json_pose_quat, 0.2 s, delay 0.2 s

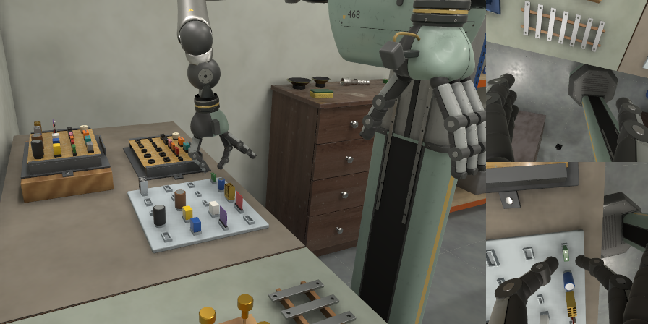R 396 -225 51, -10 1 -99, -98 15 10, 21, tips 0 -20 145, 23 100 132, 0 19 147, -23 102 129. L 399 313 272, 0 1 -100, 0 -100 -1, 126, tips 0 76 145, 23 -74 147, 0 -74 147, -23 -74 147. Base. Camera 860 598 433, -52 -77 -37, -84 55 3
{"right": {"position": [0.396, -0.225, 0.051], "rotation": [0.036, 0.651, -0.758, -0.038], "gripper": 0.021, "thumb": [0.000, -0.020, 0.145], "index": [0.023, 0.100, 0.132], "middle": [0.000, 0.019, 0.147], "ring": [-0.023, 0.102, 0.129]}, "left": {"position": [0.399, 0.313, 0.272], "rotation": [0.004, -1.000, 0.000, 0.002], "gripper": 0.126, "thumb": [0.000, 0.076, 0.145], "index": [0.023, -0.074, 0.147], "middle": [0.000, -0.074, 0.147], "ring": [-0.023, -0.074, 0.147]}, "base": [0.000, 0.000, 0.000]}

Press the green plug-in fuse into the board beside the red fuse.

{"right": {"position": [0.396, -0.226, 0.046], "rotation": [0.035, 0.651, -0.757, -0.038], "gripper": 0.022, "index": [0.023, 0.104, 0.128]}, "left": {"position": [0.399, 0.312, 0.273]}}
